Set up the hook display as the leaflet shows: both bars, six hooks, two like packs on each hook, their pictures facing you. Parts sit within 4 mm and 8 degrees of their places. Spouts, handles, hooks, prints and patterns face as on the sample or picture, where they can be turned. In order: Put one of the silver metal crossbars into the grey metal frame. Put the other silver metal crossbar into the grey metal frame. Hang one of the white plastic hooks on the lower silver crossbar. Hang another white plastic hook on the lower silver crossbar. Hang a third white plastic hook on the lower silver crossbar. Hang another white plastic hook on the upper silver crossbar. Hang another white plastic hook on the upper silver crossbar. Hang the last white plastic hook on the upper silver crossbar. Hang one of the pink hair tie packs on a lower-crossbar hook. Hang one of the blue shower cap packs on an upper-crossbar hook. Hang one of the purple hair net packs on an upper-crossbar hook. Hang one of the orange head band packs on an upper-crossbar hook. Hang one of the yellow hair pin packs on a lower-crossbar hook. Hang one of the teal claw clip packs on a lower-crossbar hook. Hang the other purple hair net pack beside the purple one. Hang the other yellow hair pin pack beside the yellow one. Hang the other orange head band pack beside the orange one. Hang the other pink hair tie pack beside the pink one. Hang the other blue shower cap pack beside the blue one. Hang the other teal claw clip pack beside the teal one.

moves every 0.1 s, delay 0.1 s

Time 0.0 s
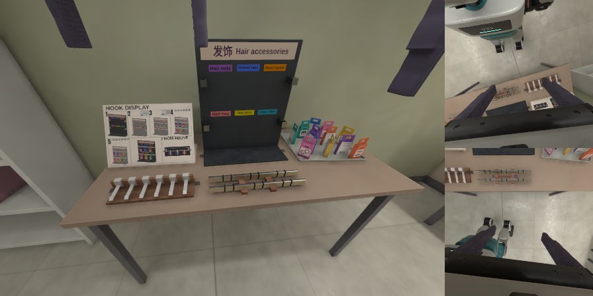C534 R571511294500600500600500496128e601477234 L478499300500600500400500504128e435468250 E502533

hold
R500498500 L500498500
R500492500e500492500 L500492500e500492500
R500484500e500483500 L500484500e499483500
R500478500e500479500 L500478500e500479500
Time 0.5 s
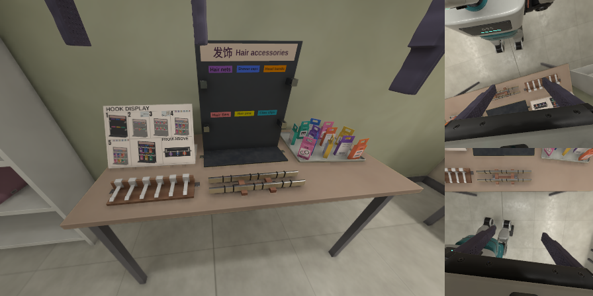C534 R571510294500600500600500496128e601478234 L478499300500600500400500504128e436469250 E502533

R499474500e497478501 L500474500e508478497
R500477500e498479501 L500477500e505479498
R500480500e500480500 L500479500e503479498
R500481500e501480500 L500481500e499480501
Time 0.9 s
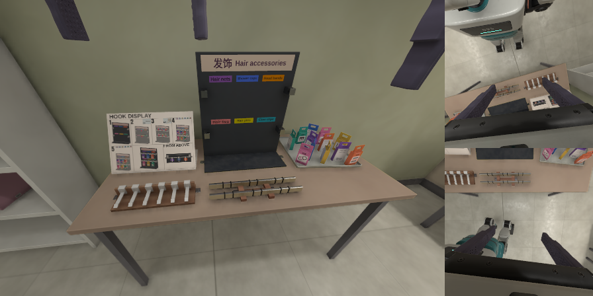C534 R571509294500600500600500496128e600477235 L478497300500600500400500504128e437469249 E502533

R500480500e500480500 L500481500e497480502
R500480500e500480500 L500481500e500480500
R500480500e500480500 L500480500e501480499
R500483500e501481499 L500482500e495481503
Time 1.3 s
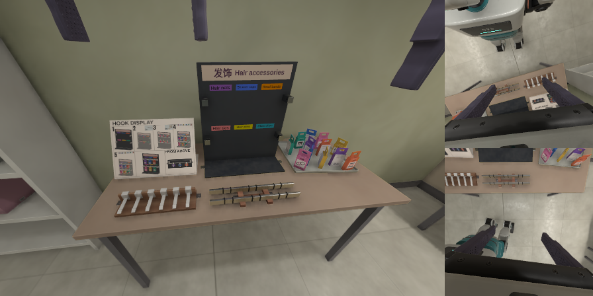C534 R571509294500600500600500496128e601477235 L478497300500600500400500504128e437469249 E502533

R500489500e504483498 L500488500e493483502
R500495500
hold
hold
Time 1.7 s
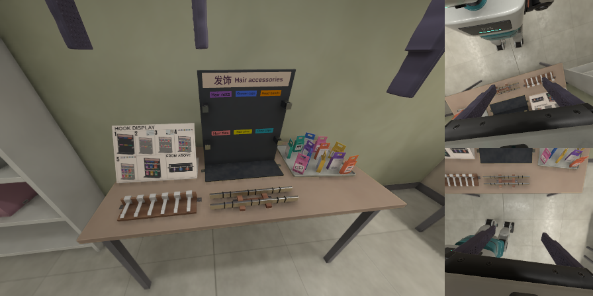C534 R571511294500600500600500496128e601477234 L478499300500600500400500504128e435468250 E502533

hold
hold
R500500500 L500500501
L499501503501501500500
L497503507503502501500
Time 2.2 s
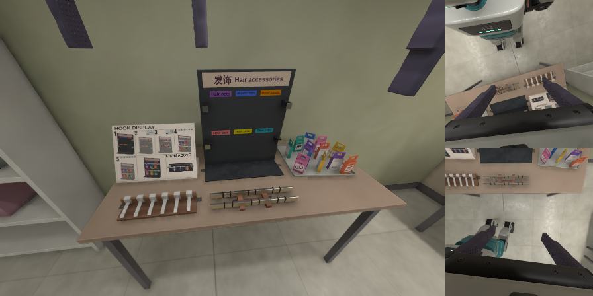C534 R571511294500600500600500496128e601477234 L478499301500600500400500504128e435468250 E502533

L496505511504504502500
L495507516505506502500
L493510521507508503500
L490511525509510504500e493499497
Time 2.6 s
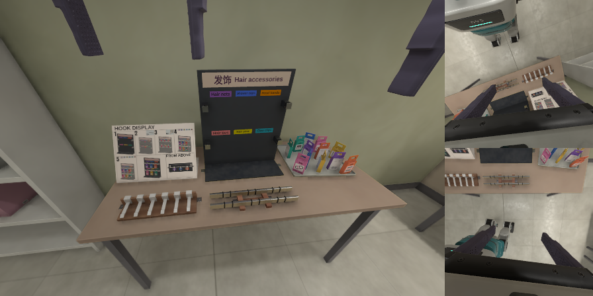C534 R571511294500600500600500496128e601477234 L476502306498600507401497511128e434468250 E502533

L488511529511513506500
L487511532513515508500
L486512536514518509500e489502499
L486511539514521511500e489502498
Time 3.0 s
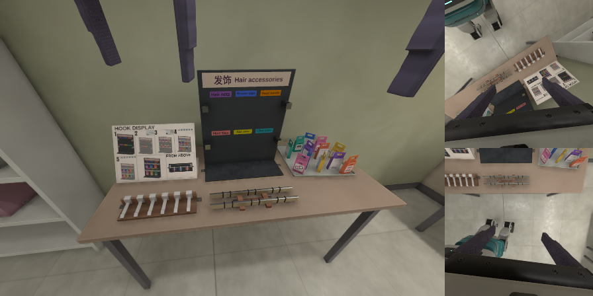C534 R571511294500600500600500496128e601477234 L470507320491596526406483530128e430469250 E502533

L487509540515524514500e487502499
L489507541516528517500e485502499
L493505541517532520500e484503498
L498503539517535523500e484503498
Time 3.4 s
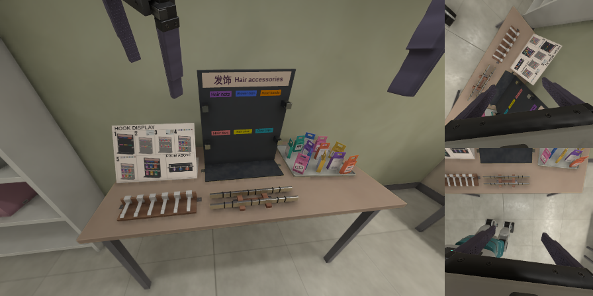C534 R571511294500600500600500496128e601477234 L465511338486584552432454557128e425470250 E502533

L506501536518538525500e483504498
L516500530518542528500e482505498
L527501521519545531500e481506498
L537503511520547532500e480507499
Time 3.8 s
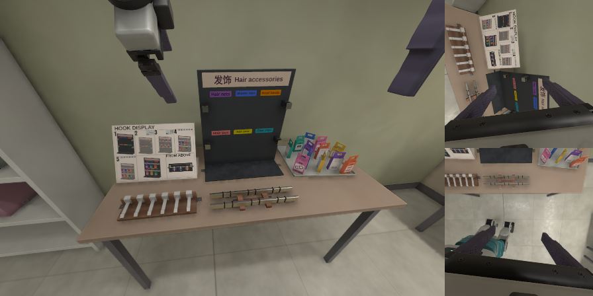C534 R571511294500600500600500496128e601477234 L470512353496562578498421562128e418471250 E502533

L546504501520547531500e479509502
L552504493521545526500
L552502489521541517500
L546498487519537509500e473523518
